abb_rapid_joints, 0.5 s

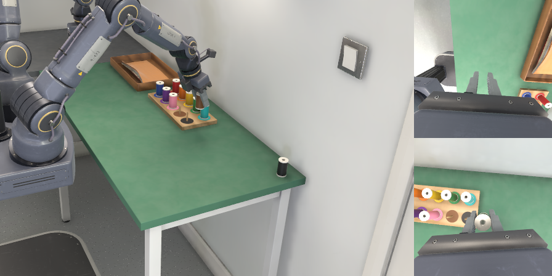R joints -17 43 -6 86 -28 34 19, 611 -101 893, 40 7 -91, 19 -98 0, 29. L joints 13 5 -4 114 -22 58 -96, 351 349 932, 0 0 -100, 100 0 0, 20. Torso joints 458. Base. Camera -162 -1472 1617, 44 76 -48, 88 -48 6
T_ROB_R: MoveAbsJ [-17.1,42.6,-5.8,85.9,-27.8,34.4,19.2], vmax, fine, tool0;
T_ROB_R: g_MoveTo 28.6;
T_ROB_L: MoveAbsJ [13.3,4.6,-3.8,113.7,-22.3,57.6,-95.8], vmax, fine, tool0;
T_ROB_L: g_MoveTo 19.9;
Set_torso [457.8];
Set_base [0.0,0.0,0.0];

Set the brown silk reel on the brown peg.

T_ROB_R: MoveAbsJ [-22.7,46.9,-3.5,83.3,-28.2,35.5,19.4], vmax, fine, tool0;
T_ROB_R: g_MoveTo 22.7;
Set_base [0.1,0.1,0.0];
